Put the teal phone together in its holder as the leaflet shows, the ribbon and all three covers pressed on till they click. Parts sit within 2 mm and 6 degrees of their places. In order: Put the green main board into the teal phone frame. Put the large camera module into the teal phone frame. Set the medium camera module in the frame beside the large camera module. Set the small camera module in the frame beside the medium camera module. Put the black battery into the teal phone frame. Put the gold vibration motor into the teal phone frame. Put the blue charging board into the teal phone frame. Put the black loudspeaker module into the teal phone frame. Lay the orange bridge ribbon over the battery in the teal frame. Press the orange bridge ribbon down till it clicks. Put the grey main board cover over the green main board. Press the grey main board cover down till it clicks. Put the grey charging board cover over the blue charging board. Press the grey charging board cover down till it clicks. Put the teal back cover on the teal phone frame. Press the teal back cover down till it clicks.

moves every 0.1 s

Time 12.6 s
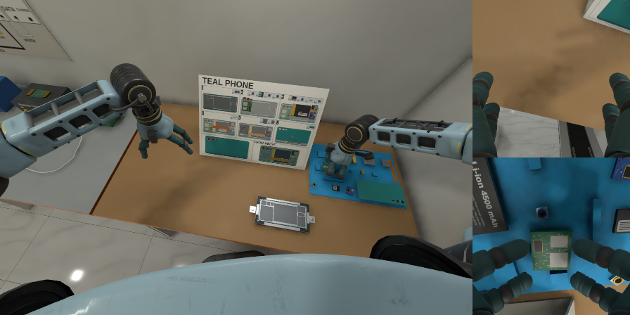C559 R591661338500600499471499404036t519474611i519526610m481526610r481474610e616558284 L450619331500600500599500511112t519566631i519434631m481434631r481566631e394566279

R500510499
R500510499
R500508499
R499505499
hold
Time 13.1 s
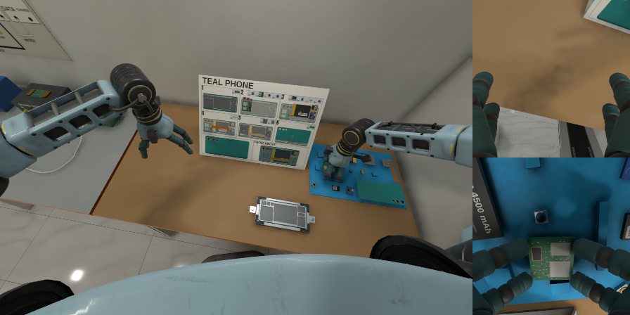C559 R591665338501600500471500404036t519474611i519526610m481526610r481474610e615559285 L450619331500600500599500511112t519566631i519434631m481434631r481566631e394566279

hold
hold
Rr500504499
R500500499
Rt500501499i500498499m500498499r500501499
Rt500503499i500495498m500495498r500503499
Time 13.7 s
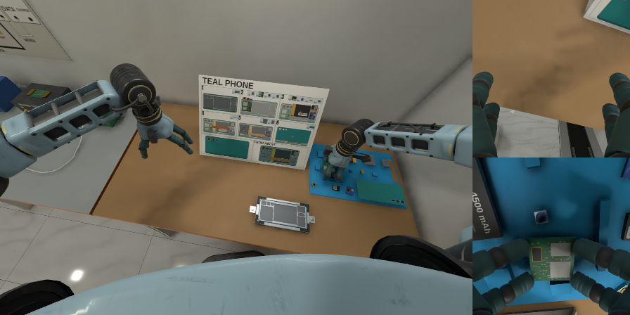C559 R591665338501600500471500404035t519474610i519526610m481526610r481476610e615560285 L450619331500600500599500511112t519566631i519434631m481434631r481566631e394566279

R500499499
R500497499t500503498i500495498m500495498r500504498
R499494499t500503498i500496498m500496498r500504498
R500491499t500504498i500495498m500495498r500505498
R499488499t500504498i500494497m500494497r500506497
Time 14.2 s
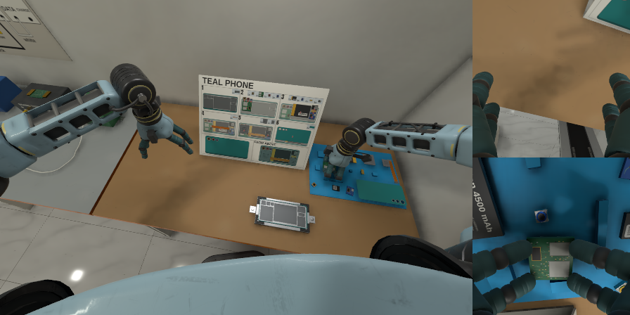C559 R591664338501600500471500404029t519477609i519522609m481523609r481477609e615559284 L450619331500600500599500511112t519566631i519434631m481434631r481566631e394566279

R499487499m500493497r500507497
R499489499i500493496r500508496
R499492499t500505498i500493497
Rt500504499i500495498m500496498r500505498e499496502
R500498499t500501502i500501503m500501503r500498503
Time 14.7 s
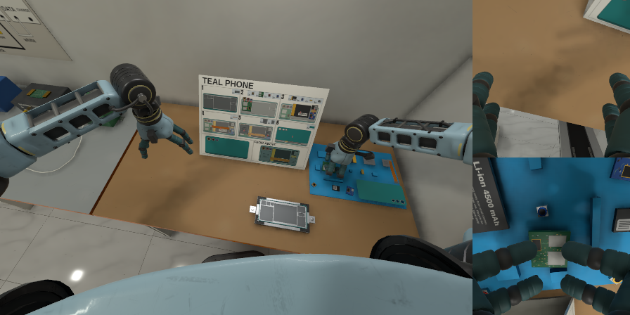C559 R590660338501600500471500404017t519482607i519516606m481516606r481485606e616558283 L450619331500600500599500511112t519566631i519434631m481434631r481566631e394566279

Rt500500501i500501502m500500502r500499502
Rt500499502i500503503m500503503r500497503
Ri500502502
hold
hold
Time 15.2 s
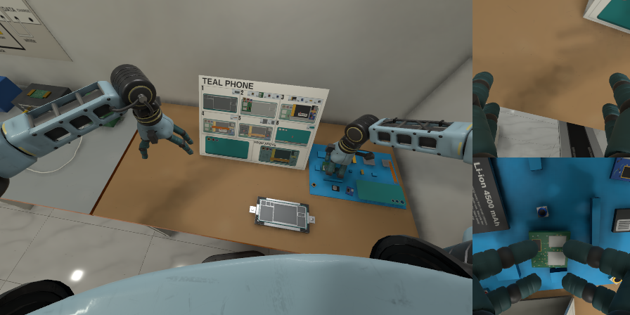C559 R591660338501600500471500404019t519482609i519517609m481518609r481483609e616557283 L450620331500600500599500511112t519566631i519434631m481434631r481566631e394566279

hold
hold
Rt500499500i500502500m500501500r500498500
Rt500492502i500508502m500508502r500491502
hold
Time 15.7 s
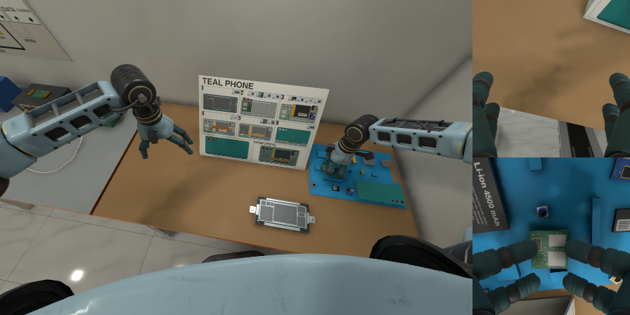C559 R591660338501600500471500404023t519480609i519519609m481519609r481481609e616557283 L450620331500600500599500511112t519566631i519434631m481434631r481566631e394566279

Rt500494501i500507501
hold
Rr500499500
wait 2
R500501499
R500504500500501501500
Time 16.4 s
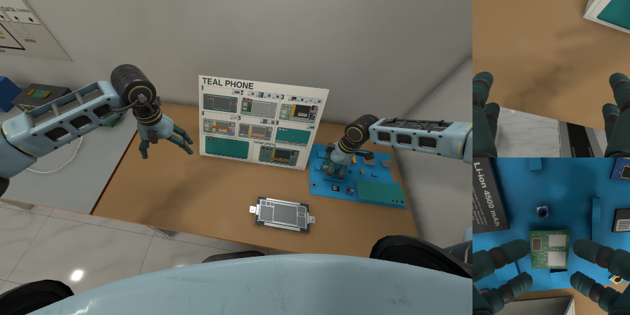C559 R591660338501600500471500404036t519474610i519526610m481526611r481474610e616557283 L450620331500600500599500511112t519566631i519434631m481434631r481566631e394566279

R500508500500502501500
R499511501
R499512500
R499510500
R500506499
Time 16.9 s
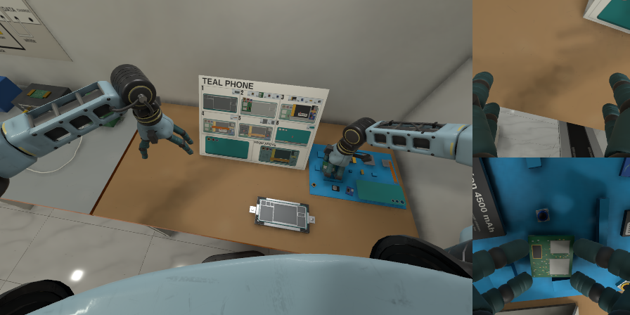C559 R591664338500600500469500405036t519474610i519526610m481526611r481474610e614559285 L450620331500600500599500511112t519566631i519434631m481434631r481566631e394566279

hold
hold
hold
Ri500496499r500504499
hold
Ri500499500r500500499
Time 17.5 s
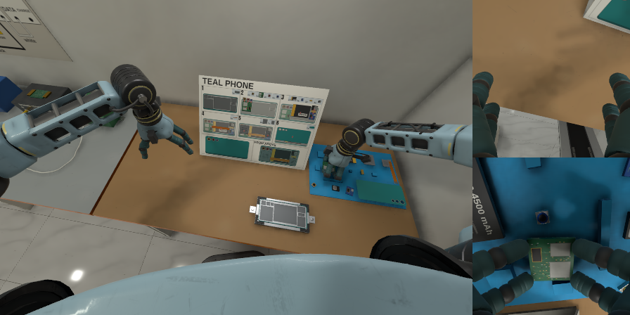C559 R591665338500600500469500405034t519474610i519524610m481526611r481475610e614560285 L450620331500600500599500511112t519566631i519434631m481434631r481566631e394566279

Rt500502499i500498499m500497499r500501499
Rt500504499i500497499m500495498r500503499
hold
R499499499t500503498i500497498m500496497r500504498
R499497499t500504498i500495498m500496498r500505498
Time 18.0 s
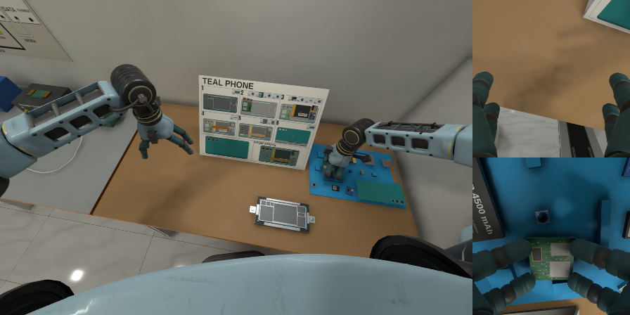C559 R591665338500600500469500405029t519477609i519523609m481523609r481477609e614560285 L450620332500600500599500511112t519566631i519434631m481434631r481566631e394566279

R499495499t500504498i500494497m500495497r500506497
R500490499i500493497
R500487499t500505498m500494497r500507497
R500486499i500492496m500493496r500508496
R499489499
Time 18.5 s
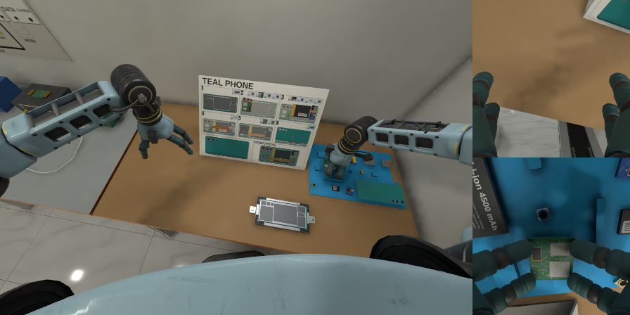C559 R591662338500600500469500405029t519477609i519523609m481523609r481477609e615558284 L450620331500600500599500511112t519566631i519434631m481434631r481566631e394566279

R499493499
hold
hold
hold
R500496499
R498494498500501500500
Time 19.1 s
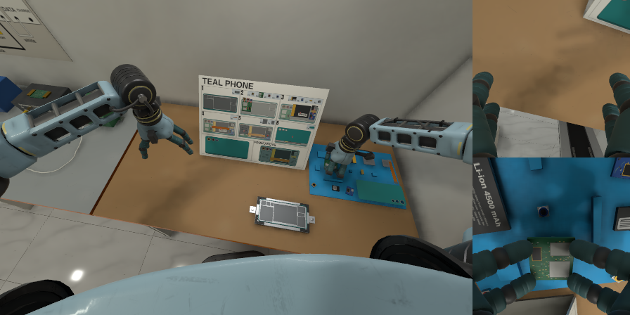C559 R591660338500600500469500405029t519477609i519523609m481523609r481477609e616558283 L450620331500600500599500511112t519566631i519434631m481434631r481566631e394566279

R492489494500505500500
R483485487499511500500
R466483476499521500500
R451483464498530500500
R437487454498539500500e499497502
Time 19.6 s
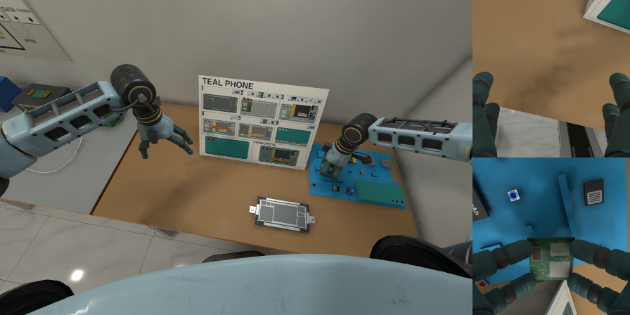C559 R583655333500600499453499412029t519477609i519523609m481523609r481477609e618556281 L450620331500600500599500511112t519566631i519434631m481434631r481566631e394566279

R429491449498544500500
R425495446498547500500
R423498444497548501500
R423499443497549501500
R423499443497549502500
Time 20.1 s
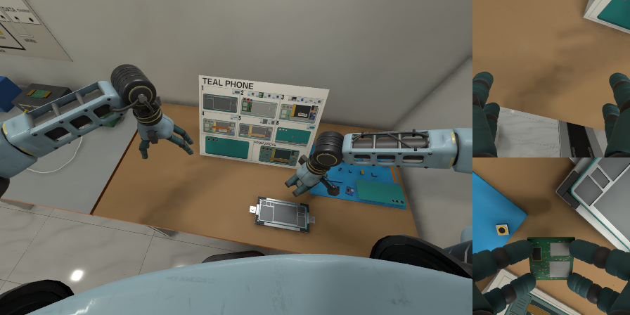C559 R555653313499600498411498454029t519477609i519523609m481523609r481477609e614558286 L450620332500600500599500511112t519566631i519434631m481434631r481566631e394566279

R425499444498547502500e468523531
R429500447498544503500e464525530
R442500456499537502500
R456501466499528502500
R472502478499518502500
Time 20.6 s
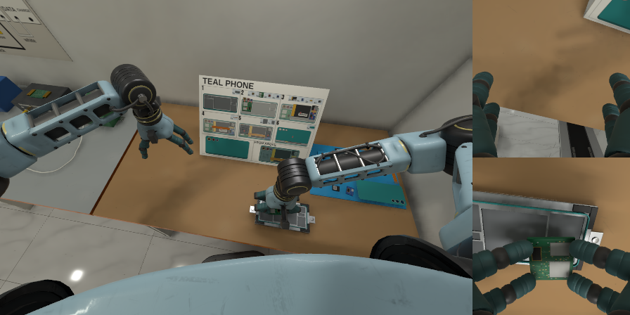C559 R532653296496600497400496504029t519477609i519523609m481523609r481477609e602567296 L450619331500600500599500511112t519566631i519434631m481434631r481566631e394566279

R486504488
R494504495
R499504498
hold
R500501499
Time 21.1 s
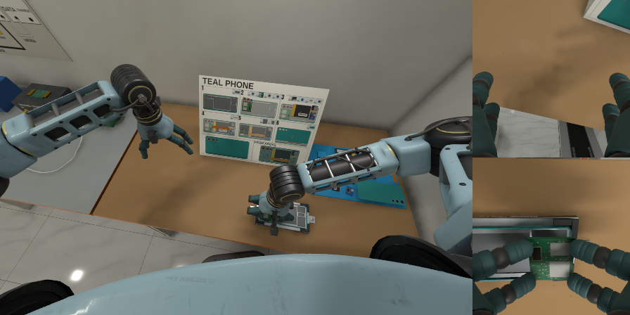C559 R527655292494600497401495516029t519477609i519523609m481523609r481477609e600570297 L450620331500600500599500511112t519566631i519434631m481434631r481566631e394566279

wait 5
R500500500
hold
hold
hold
R499500499
R498501500
R497507500500501499500
R497513501
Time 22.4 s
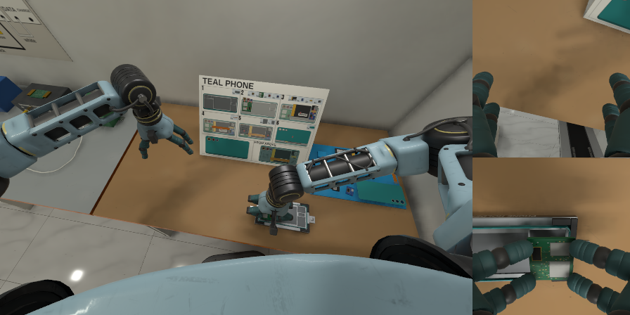C559 R526656293494600497401495516029t519477609i519523609m481523609r481477609e599570298 L450620332500600500599500511112t519566631i519434631m481434631r481566631e394566279

R498518501
R500520501
R501516501
R502510501
hold
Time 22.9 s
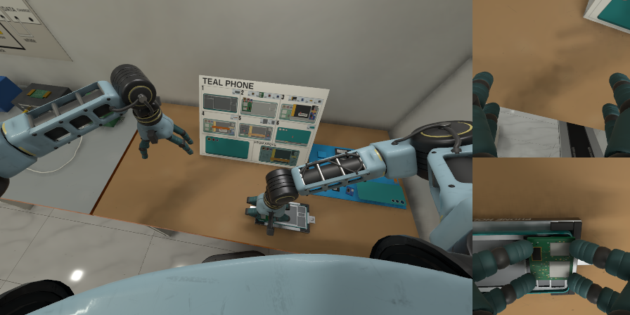C559 R526662294495600497401496516029t519477609i519523609m481523609r481477609e597573298 L450620331500600500599500511112t519566631i519434631m481434631r481566631e394566279

hold
hold
hold
R501501499
R502502499501501501500
R503503499
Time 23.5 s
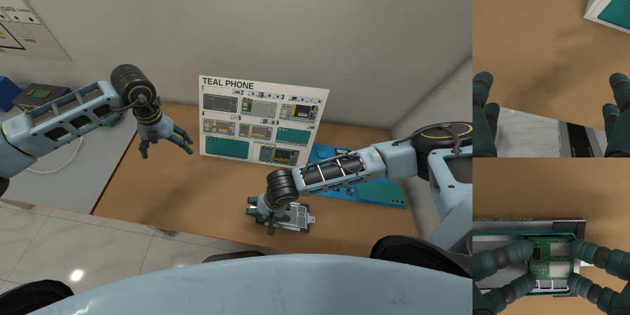C559 R526663294495600497402495517029t519477609i519523609m481523609r481477609e597573298 L450620331500600500599500511112t519566631i519434631m481434631r481566631e394566279

R503503500
R503502501
R503502501
R502502500501500500500
R501502499503500499500
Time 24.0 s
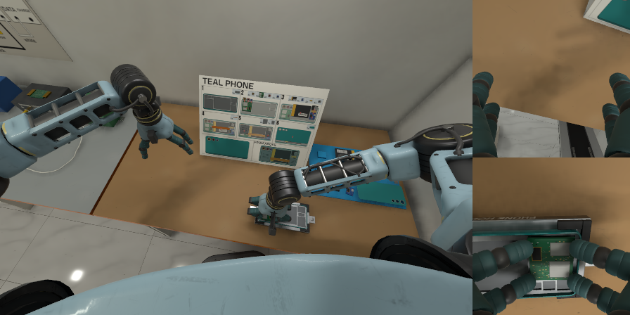C559 R527664294494600498402495517029t519477609i519523609m481523609r481477609e598574297 L450620331500600500599500511112t519566631i519434631m481434631r481566631e394566279

R500501499504500499500
hold
hold
R500500499501500500500t500504499i500493497m500495498r500505498
Rt500501499i500498499m500498499r500502499
Rt500499500i500501500m500501500r500499500
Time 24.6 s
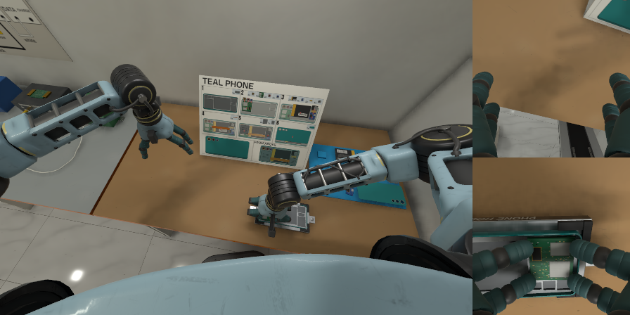C559 R527664294495600501402495517029t519478609i519523609m481523609r481477609e598574297 L450620332500600500599500511112t519566631i519434631m481434631r481566631e394566279

Rt500497501i500503501m500503501r500497501
hold
Rt500498501m500502501
R500501499
Rt500499500r500499500
Rm500502501
R500499499i500502501
R500496499
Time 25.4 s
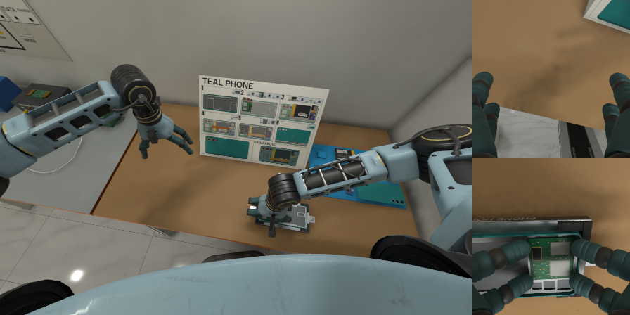C559 R527664294495600501402495517033t519475609i519525609m481525610r481475610e598574297 L450620332500600500599500511112t519566631i519434631m481434631r481566631e394566279

R500491499t500499501
R500488500m500501500
R500489500i500500499m500500499
hold
hold
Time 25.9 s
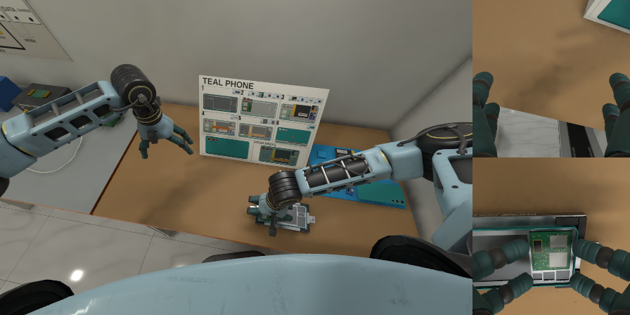C559 R527661294495600501402495517035t519474610i519525609m481525609r481475610e599573297 L450620332500600500599500511112t519566631i519434631m481434631r481566631e394566279

hold
hold
R501497499t500505499i500495500m500495500r500504500
R504494501501498500500t500509499
R517489511502491499500i500495500r500504500
R533486523504483498500i500495500m500495500r500505500
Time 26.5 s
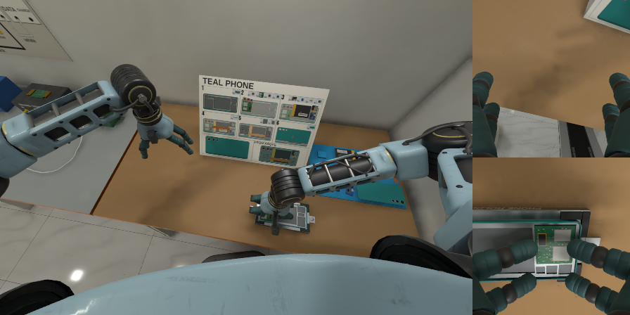C559 R530659296495600502401495513022t519482609i519520609m481521609r481478609e600572296 L450620331500600500599500511112t519566631i519434631m481434631r481566631e395566279

R553486537507474498500t500501500i500498500m500498500e537466478
R567489547509467498500t500502499i500497499m500497499r500504498e544463467
R576495553511462499500t500501500i500498500m500498500r500503500e544468458
R579501554511461500500t500502499i500497499m500497499r500502499e539476454
R575507552511462500500t500500501i500500501m500500501r500500501e530487458
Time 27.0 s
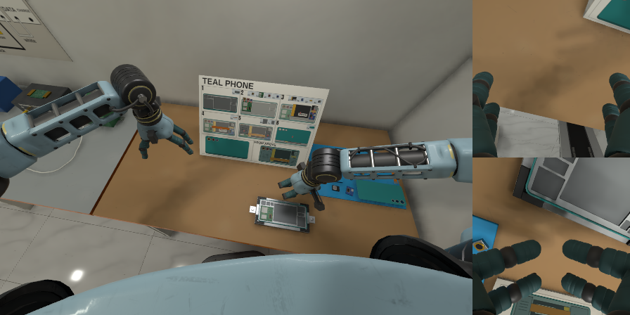C559 R555656315493599512405497468016t519484609i519517609m481517609r481483609e615559284 L450620331500600500599500511112t519566631i519434631m481434631r481566631e394566279

R567510546510467501500t500499500i500499500m500499500r500501500e520492468
R549512533508476500500
R530512520505485500500
R514510509
R505507503
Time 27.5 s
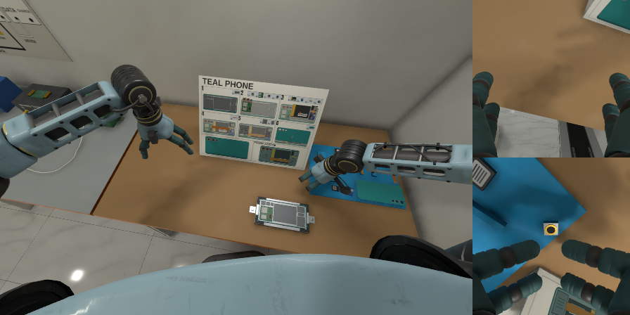C559 R570661325488598517417499444017t519483609i519516609m481517609r481484609e620558276 L450620332500600500599500511112t519566631i519434631m481434631r481566631e394566279

hold
hold
hold
hold
R499502498501500500500
R498504498
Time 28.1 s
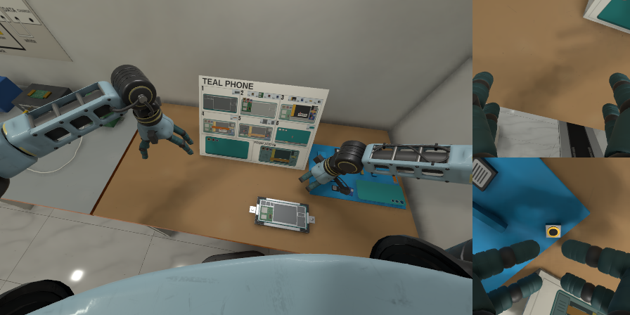C559 R571662326488598517417500444017t519483609i519516609m481516609r481484609e620558276 L450620332500600500599500511112t519566631i519434631m481434631r481566631e394566279

R498508497501501500500
R498511497
R499511498
R499509499
hold
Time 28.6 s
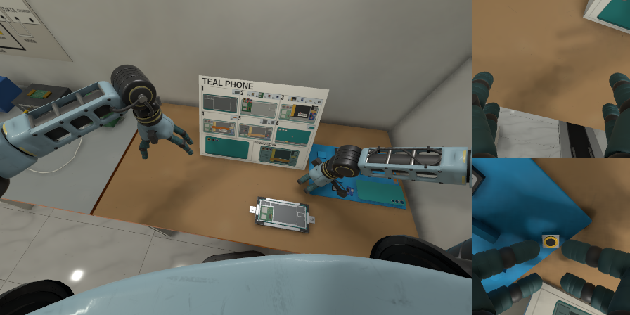C559 R570666325488598518417500445017t519483609i519516609m481516609r481484609e619560278 L450620332500600500599500511112t519566631i519434631m481434631r481566631e394566279

hold
R500501499
R500500499
Rt500505500i500495500m500495500r500505500
hold
Rr500505500
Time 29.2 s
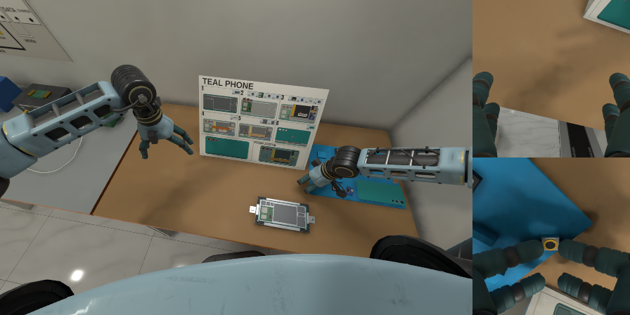C559 R570666325488598518417500445009t519487609i519513609m481513609r481487609e619560278 L450620332500600500599500511112t519566631i519434631m481434631r481566631e394566279

Rt500505500i500495500m500495500r500505500
Rt500505500i500495500m500495500r500505500
Rt500499500i500501500m500495500r500505500
Rt500498500i500501500m500495500r500505500
Rt500501499i500499499m500500499r500500499
Rt500504499i500496498m500498498r500502498
